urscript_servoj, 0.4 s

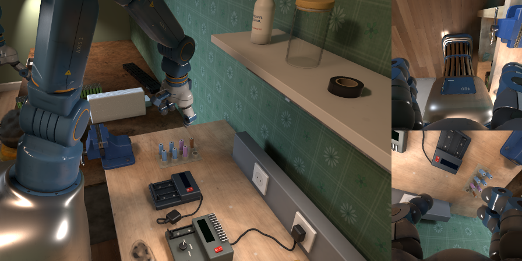R joints 26 -18 -42 133 -16 35 -84, 128 -481 344, 20 -5 -98, 90 40 16, 61, tips 0 -43 116, 15 40 118, -15 40 118. L joints -33 34 -7 96 -16 60 126, 447 -7 382, 0 0 -100, 0 -100 0, 115, tips 0 72 116, 15 -71 117, -15 -71 117. Torso joints 392. Camera -625 -254 787, 79 -30 -54, -35 -94 1
servoj([0.4579, -0.3132, -0.7340, 2.3275, -0.2713, 0.6194, -1.4673]) # right
rq_move(120) # right
set_thumb([0.000, -0.043, 0.116]) # right
set_index([0.015, 0.040, 0.118]) # right
set_middle([-0.015, 0.040, 0.118]) # right
servoj([-0.5841, 0.5991, -0.1258, 1.6831, -0.2780, 1.0426, 2.2075]) # left
rq_move(0) # left
set_thumb([0.000, 0.072, 0.116]) # left
set_index([0.015, -0.071, 0.117]) # left
set_middle([-0.015, -0.071, 0.117]) # left
set_torso([0.392])

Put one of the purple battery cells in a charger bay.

servoj([0.5004, -0.1178, -0.6627, 2.3449, -0.0307, 0.3544, -0.9560]) # right
rq_move(198) # right
set_thumb([0.000, -0.023, 0.116]) # right
set_index([0.015, 0.022, 0.118]) # right
set_middle([-0.015, 0.022, 0.118]) # right
servoj([-0.5838, 0.6001, -0.1257, 1.6816, -0.2776, 1.0438, 2.2071]) # left
